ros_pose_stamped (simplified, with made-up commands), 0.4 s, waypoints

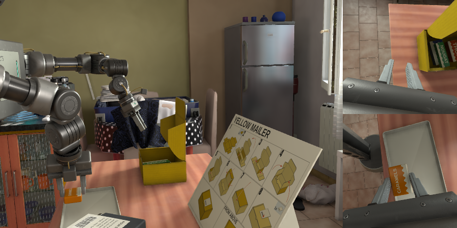R 393 -337 76, -7 43 -90, 99 16 0, 46. L 593 205 143, 46 -9 -88, -19 -98 0, 30. Base. Camera 600 -1280 420, 8 99 -15, 100 -9 -4
right_pose: {position: {x: 0.3928, y: -0.3375, z: 0.0758}, orientation: {x: -0.632, y: -0.742, z: -0.146, w: 0.169}}
right_gripper: {position: 0.0462}
left_pose: {position: {x: 0.5927, y: 0.2047, z: 0.1430}, orientation: {x: 0.966, y: -0.093, z: 0.240, w: 0.023}}
left_gripper: {position: 0.0303}
base: {forward: 0.0000, left: 0.0000, turn_left: 0.000}

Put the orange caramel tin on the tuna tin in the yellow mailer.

right_pose: {position: {x: 0.4349, y: -0.2917, z: 0.1335}, orientation: {x: -0.724, y: -0.652, z: -0.166, w: 0.150}}
right_gripper: {position: 0.0413}
left_pose: {position: {x: 0.5924, y: 0.2048, z: 0.1432}, orientation: {x: 0.966, y: -0.093, z: 0.240, w: 0.023}}
